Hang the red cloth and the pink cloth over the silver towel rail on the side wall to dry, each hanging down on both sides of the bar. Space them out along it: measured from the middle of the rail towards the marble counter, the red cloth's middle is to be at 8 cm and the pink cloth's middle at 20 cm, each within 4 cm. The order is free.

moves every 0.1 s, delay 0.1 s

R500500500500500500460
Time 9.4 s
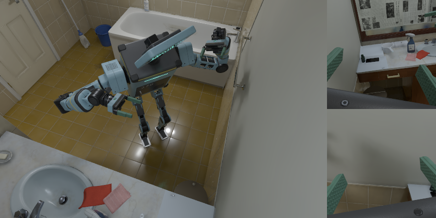C555 R468695386595506471474471408110e352732421 L571682469463508408414533538110e614751530

R498504492501502501460
R494511480504505502460
R491517468506507503460
R489522459507509503469
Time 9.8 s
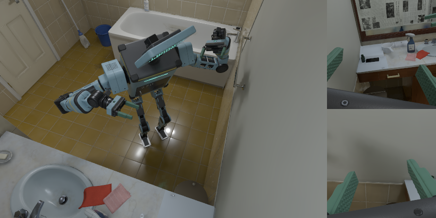C555 R465699379593510465469475408060e352733421 L571682469463508407414533538110e614751530

R487525455508511504500
R485526454509511504500
R485526454509511505500
R484528454510512505500
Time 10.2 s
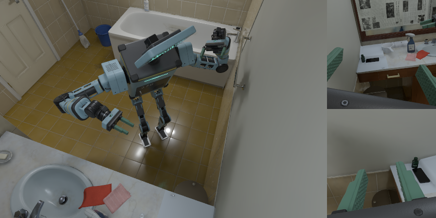C555 R459711358586521453456485412044e351728421 L571682469463508407414533538110e614751530

R483528455510513505500
R483529456510513505500
R482529457510513505500
R481531458510513505500
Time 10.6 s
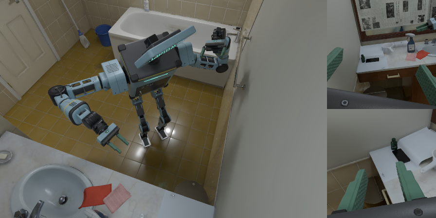C555 R452723339574535442440494420044e353708421 L571682469463508407414533537110e614751530

R480531461510514505500
R479531464511514505500
R479531468511514505500
R478531471511514506500
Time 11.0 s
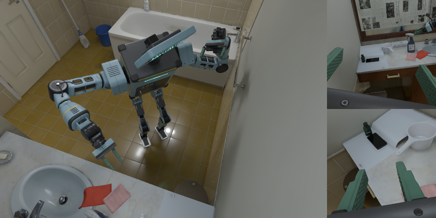C555 R443738323558550436425501434044e361695415 L571682469463508407414533537110e614751530

R477531475510514506500
R477531479510514505500
R476531483511513505500
R476531486511513506500
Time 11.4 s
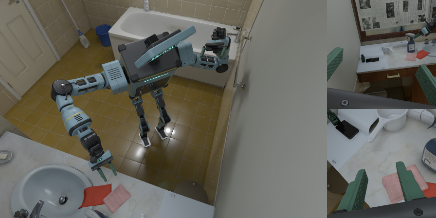C555 R432751313540565435413505451044e370690409 L571682469463508407414533537110e614751530

R476531489511514506500
R476531491511514505500
R476531494511514505500
R475531496510513506500
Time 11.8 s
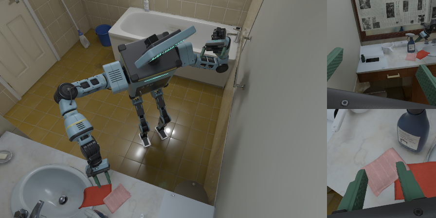C555 R422766309521578441404504471044e378689403 L571682469463508407414533538110e614751530

R476529497510513506500
R478527498510512505500
R485518499507508503500
R493508500
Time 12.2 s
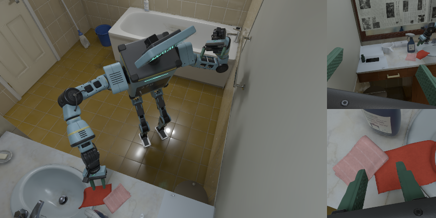C555 R413777308507587451401500487044e383692398 L571682468463508407414533538110e614751530

R499501500500501501500
hold
R501500500500500500500
R500500500
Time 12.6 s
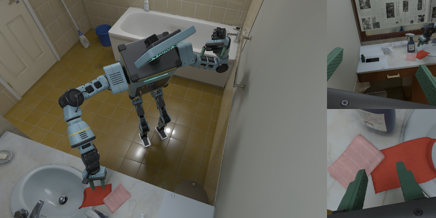C555 R413777308506587451401500488044e384691397 L571682469463508407414533538110e614751530

hold
R500507500
R501519500500499500500
R501531499500498500500
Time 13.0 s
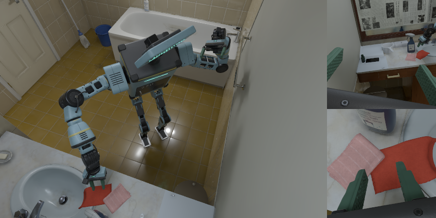C555 R413781309506587451401500488044e385693396 L571682469463508407414533538110e614751530

R501539498
R500543498500498500500
R500543499500498500500
R500536500
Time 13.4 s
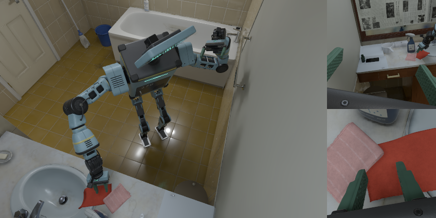C555 R413799308507587451401500485044e389702391 L571682469463508407414533538110e614751530

R501525500499499500500
R501517500
R500514500
R500509500
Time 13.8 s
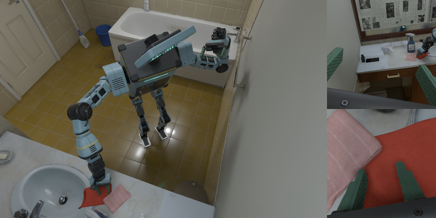C555 R413807307508586450401500484044e392707388 L571682469463508407414534537110e614751530

R499507501501500500500
hold
hold
R499507501501500501490
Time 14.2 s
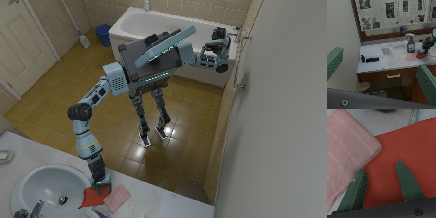C555 R413807307509586450401501484043e391708388 L571682469463508407414534537110e614751530

R499505501
R498504501501500501490
R497504500501500501490
R497504501501500501490
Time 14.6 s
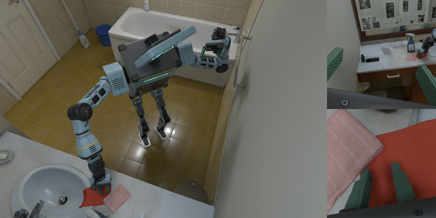C555 R413807307509586450401501484024e391708389 L571682469463508407414533538110e614751530

R498504501
R498504501501501501490
hold
hold
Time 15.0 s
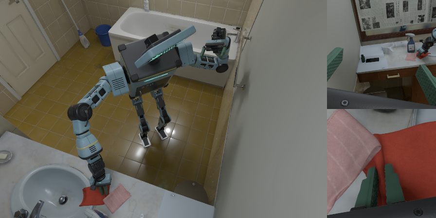C555 R413807307508586450401501484012e392708388 L571682469463508407414533538110e614751530

hold
R498504501500500501494
R498504501500500501494
R498504501501500501495
R498504501501500500495
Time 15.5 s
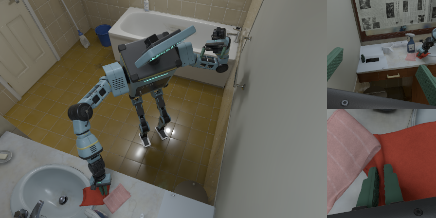C555 R413807307508586450401500484009e392707388 L571682469463508407414533538110e614751530

hold
R499504501501500501500
R498503502
R494498508e493493505
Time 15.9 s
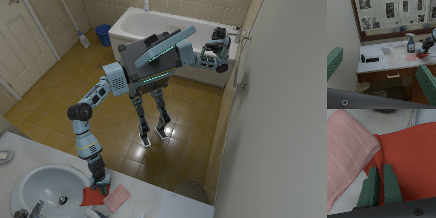C555 R413807307508586450401500484009e392707388 L571682469463508407414533538110e614751530

R489493515
R488488517
R489485517
R491479515
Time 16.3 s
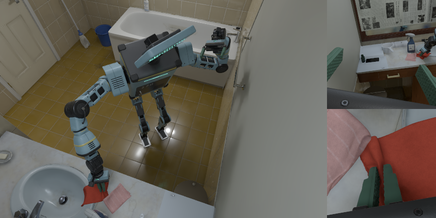C555 R409804313508586450401500484009e387700392 L571682469463508407414534538110e614751530

R492473513
R494465510
R496459507
R498457505
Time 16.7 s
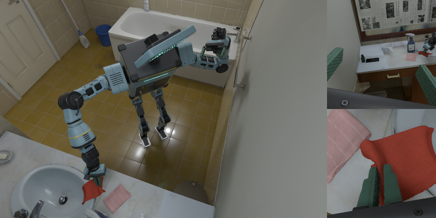C555 R406790318508586450401500484009e379691401 L571682469463508408414534538110e614751530

R498458504
R498464503
R499472502
R499485501
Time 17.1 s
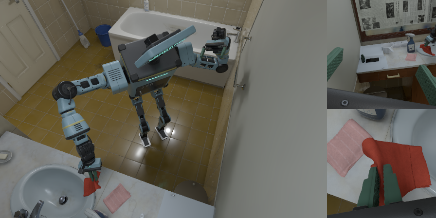C555 R405773320508587451401500484009e374685408 L571682469463508408414534538110e614751530

hold
hold
hold
hold
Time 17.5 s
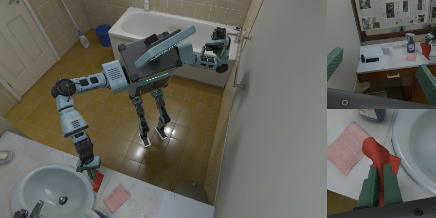C555 R405771320508587451401500484009e373685409 L571682469463508408414533538110e614751530

hold
hold
hold
hold
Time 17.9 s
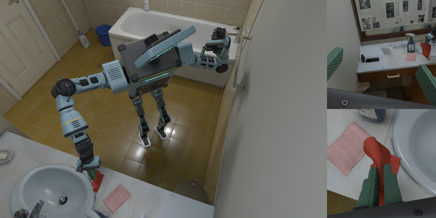C555 R405771320508587451401500484009e373685409 L571682469463508408414533538110e614751530

hold
R512493504501498498500 L496507493503507502460
R524485509503496496500 L491513486506514505460
R534479513504494495500 L490515484507516507461
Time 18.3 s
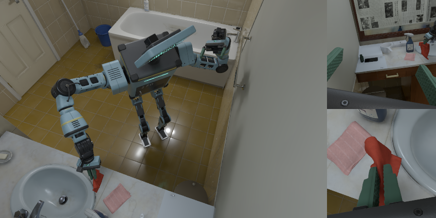C555 R409769322511587452402502482009e373684409 L569684467456510411416530545097e613753528

R539476516504493493500 L490515485506516507500
R542474517505492492500 L489515485506516507500
R543474517505492493500 L489515485506516507500
R544473517505492493500 L490515485506515508500
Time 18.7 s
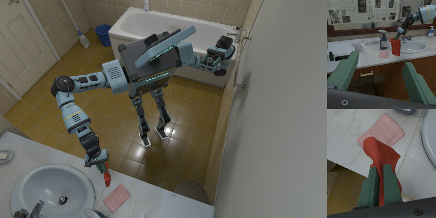C555 R426758328524588460405513472008e373682411 L565690460435512425427516566066e612758522

R544472518505491492500 L491514485505515509500
R543473518505491492500 L491514485505514509500
R543473517505492492500 L490514484505514510500
R543473517505492493500 L490514483505514511500
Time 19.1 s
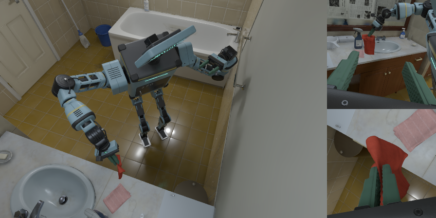C555 R445745336539587470412526461006e376680410 L560697453418507443443501582066e608764515

R543473517505491493500 L491514483505513511500
R543472518505491492500 L491514483505513511500
R543472518505492492500 L491514483505513512500
R543472518505492492500 L491514482505512513500
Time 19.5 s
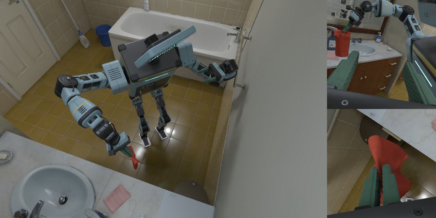C555 R464733344551584482421538453006e382677407 L556703446408495461462486592066e602772506

R543473518505492492500 L491514482505511514500
R543472518505492492500 L491514482505510514500
R542472518505491492500 L491514481506509514500
R542472518505491492500 L492515480506508515500
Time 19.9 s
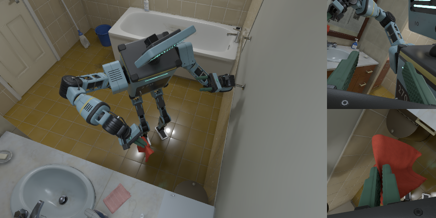C555 R483721352562578495432550447006e391675403 L552709438405478476483473595066e592781499

R542472518504492492500 L492515479506508515500
R542471518504492492500 L492515478506507515500
R542471518505492493500 L492516477506506516500
R541473518505492493500e528503490 L492516476507505516500
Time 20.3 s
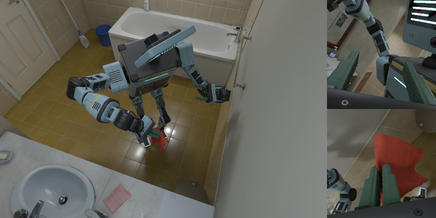C555 R501708360570571509445561443006e403673400 L548716428411458484501462593066e581789494

R539474517504492493490e526510487 L492517476508505516500
R531479513504494494500e521511488 L492516477507504515500
R524483511503495495500e517517486 L492515477507502514500
R515489507502497496500e510519487 L492516476508501513500
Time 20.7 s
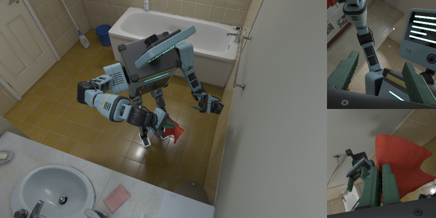C555 R517697366575563520457569442005e413678394 L545723418422439484518455587066e569794491

R506496502501499498500e504511493 L492519473509501514500
L491520471510501515500
L490521471510500515500
L490522469511499515500
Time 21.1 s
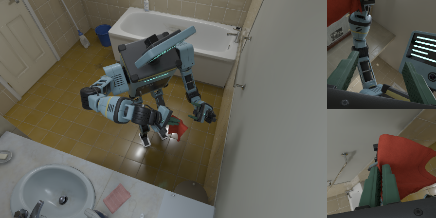C555 R519695367576561523460571442005e414681393 L541731406437427476530448580066e556798489

L490523468512498514500
L490525466513498513500
L490526466513497512500
L490525468513496510500
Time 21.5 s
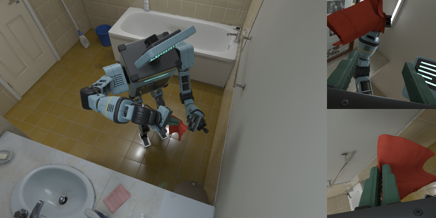C555 R519695367576561522460571442005e414681393 L537742391454421460540441571066e544799487

L490523472512497508500
L493515481508498505500
L498506492504499502500
L500501498
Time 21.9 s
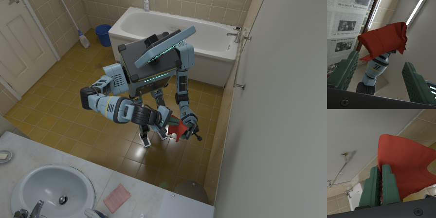C555 R519696367576561522460571442005e414681393 L533750381464423447543436564066e539799486

hold
hold
hold
hold
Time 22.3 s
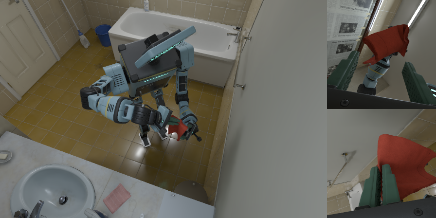C555 R519695367576561522460571442005e414681393 L533750381464424447543436563066e539799486

hold
hold
hold
hold
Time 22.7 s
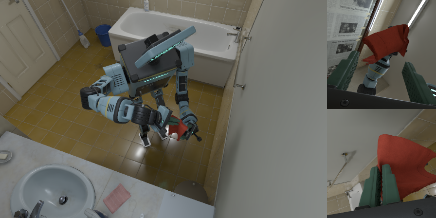C555 R519696367576561522460571442005e414681393 L533750381464424447543436563066e539799486

hold
hold
hold
hold
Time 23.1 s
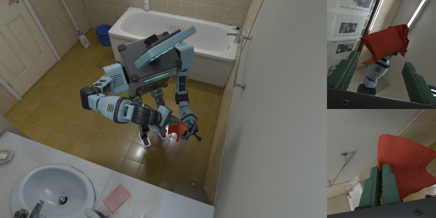C555 R519695367576561522460571442005e414681393 L533750381464424447543436563066e539799486

hold
hold
L491493497502501503495
L482486493504502507500
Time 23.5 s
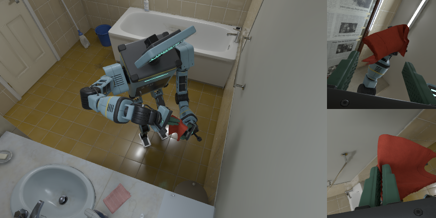C555 R519696367576561522460571442005e414681393 L533749381464424447544435563066e538799486

L475479490506502509500
L474477488506502509500
L480478487504502505500e493495491
L488481487502501501460e502494487
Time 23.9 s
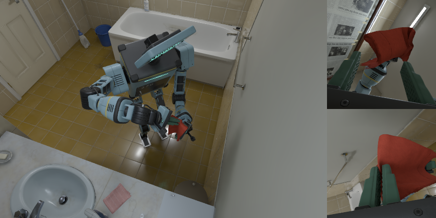C555 R519695367576561522460571442005e414681393 L522740376472424442554437556061e531798483

L493483487501500500460e502493486
L493484487500500500460
L496490492500500500467
L499497498
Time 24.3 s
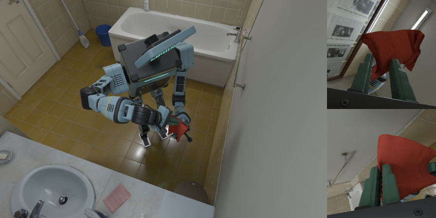C555 R519695367576561522460571442005e414681393 L519733371471424441554437555011e531795477

hold
hold
hold
hold
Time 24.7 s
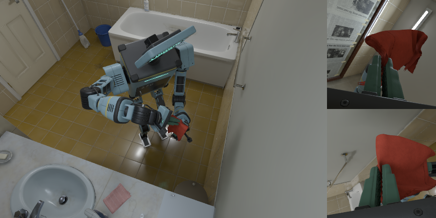C555 R519696367576561522460571442005e414681393 L519733371471425441554436555004e531795477

L500500500
hold
hold
hold
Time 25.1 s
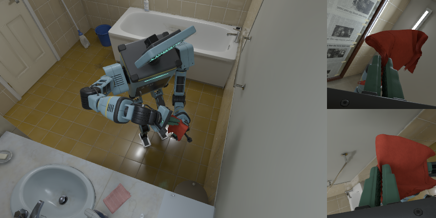C555 R519696367576561522460571442005e414681393 L519733371471425441554436555004e531795477

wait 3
R496503491 L500500500507500497500
R491506481 L500499499514500493500
R488510475 L500499499517500492500
R488512473 L500499500517500492500
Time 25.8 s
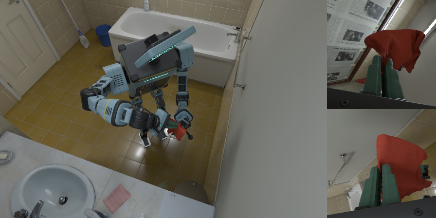C555 R516698361576561522460571442005e414684391 L518732370466438429548424543004e546796480

R487515472 L500500501517500492500
R488517474 L501500501516500492500
R490517478 L502502500510500495500
R491515483500500500522 L502502499504500498500
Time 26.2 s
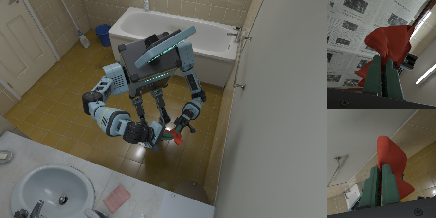C555 R511705349576561523460571442005e415689389 L519733371461458418540412526004e575784478

R494509490
hold
hold
R501500501
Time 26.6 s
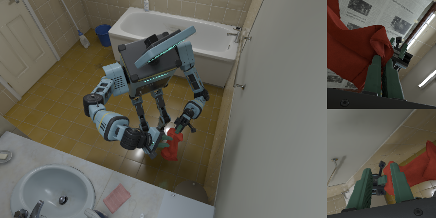C555 R509707347576561523460571442027e415690388 L519733371460459418540412525004e576784478

hold
R498499499
R489493493
R479487487 L501499502501500501500
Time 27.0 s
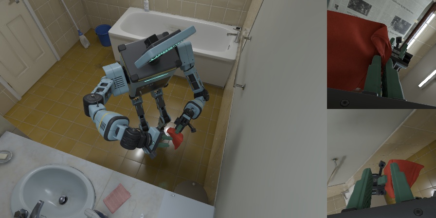C555 R507706346576561523460571442027e415690388 L519733371460459418540412525004e576784478

R471485482 L508496509503502507500
R469487481 L515493515505503512500
R480492489 L512495511504502509500e512497509
R494497497 Le509494502
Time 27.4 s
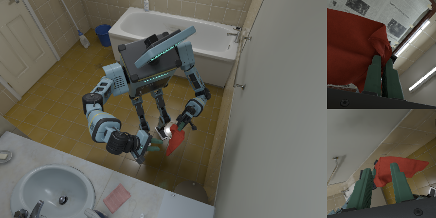C555 R496701339576561522460571442027e414689388 L523731375463459417551416519004e580783482

Re501504498 L500500500e508492499
Le510491498
Le512489497
Le513486496
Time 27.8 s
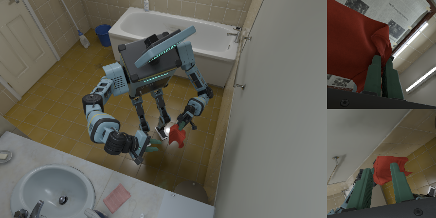C555 R496701339576561523460571442027e414690388 L523731375463459417551416519004e584779481

Le515483496
Le515481495
L500500500e516479495
Le516476494
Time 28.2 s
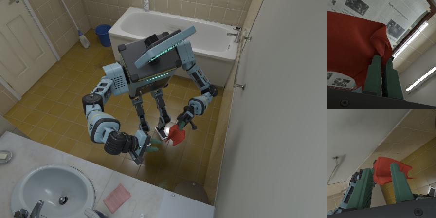C555 R496701339576561522460571442027e414690388 L523731375463459417551416519004e591771479

L500500500500501500500e516473493
Le515471492
L500500500e514470491
L499499500e512469491
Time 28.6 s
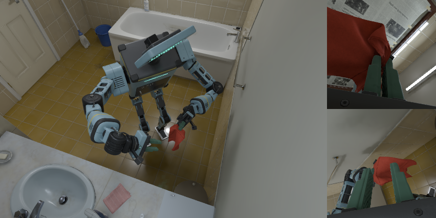C555 R496701339576561522460571442027e414690388 L523731375463459417551416519004e598759476

Le509468491
Le507467490
Le506467490
Le504467490
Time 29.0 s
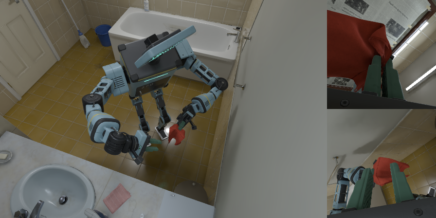C555 R496701339576561523460571442027e414690388 L523731375463459417551416519004e601745472

Le501465489
Le499466489
Le497466489
L499500500e494467489
